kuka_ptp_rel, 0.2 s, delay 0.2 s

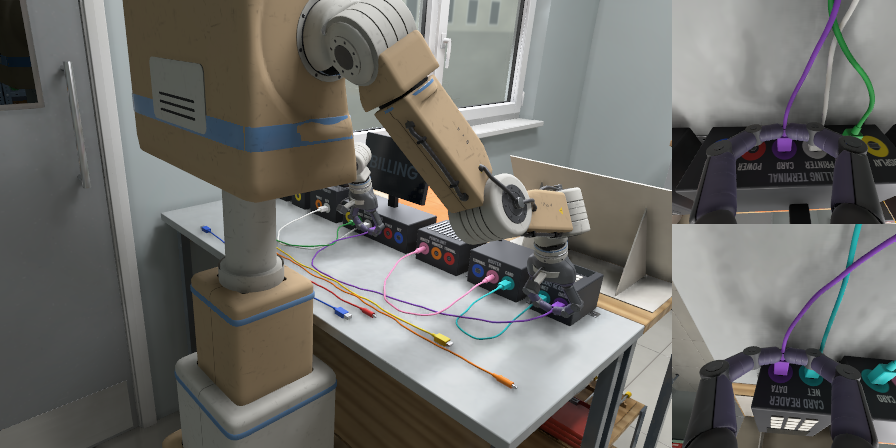R joints 26 25 -12 62 -48 -55 -42, 478 -383 835, 30 -3 -95, -5 100 -4, 2, tips 0 -11 130, 0 8 131. L joints 31 6 -37 62 -31 -68 -23, 476 155 835, 30 4 -95, -6 100 2, 2, tips 0 10 130, 0 -8 131. Torso joints 645. Base. Camera -466 -789 1373, 61 70 -36, 76 -65 2

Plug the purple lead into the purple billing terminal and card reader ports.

R: PTP_REL {A1 -3.85, A2 -2.75, A3 6.89, A4 10.36, A5 -9.08, A6 -9.39, A7 11.48}
R: GRIP(14.4)
R: SET_index({index_x 0.0, index_y 1.3, index_z 0.3})
L: PTP_REL {A1 -4.90, A2 -0.09, A3 5.50, A4 10.36, A5 -3.24, A6 -8.91, A7 3.94}
L: GRIP(14.3)
L: SET_index({index_x 0.0, index_y -1.3, index_z 0.4})
